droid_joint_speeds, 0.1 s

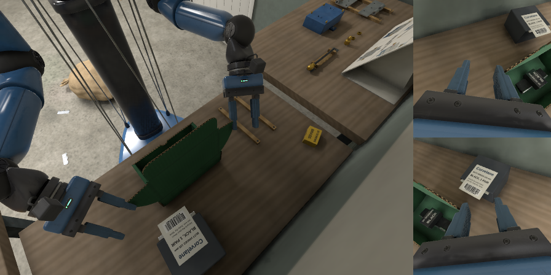R joints 13 -2 103 41 -72 123, 542 -183 146, 58 50 -64, 66 -76 0, 46. L joints 9 -12 113 32 -61 137, 504 175 145, 67 -37 -64, -49 -87 0, 45. Torso joints 764. Base. Camera 693 -62 586, -42 26 -87, 57 82 -3

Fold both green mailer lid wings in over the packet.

[0.01, -0.16, 0.17, 0.00, -0.03, -0.03, 0.51, -0.06, -0.17, 0.13, -0.03, 0.06, 0.03, 0.51, 0.000, 0.000, 0.000, 0.00]
